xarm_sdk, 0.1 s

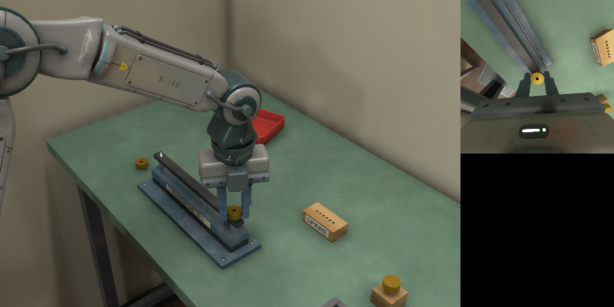R 538 -93 92, 0 0 -100, 69 -72 0, 27. Camera -74 -520 730, 67 47 -57, 57 -82 -2
arm.set_servo_cartesian([538.4, -93.4, 92.2, -179.7, 0.1, 43.7])
arm.set_gripper_position(210)

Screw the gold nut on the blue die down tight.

arm.set_servo_cartesian([538.3, -94.3, 93.1, -179.7, 0.1, 14.7])
arm.set_gripper_position(164)
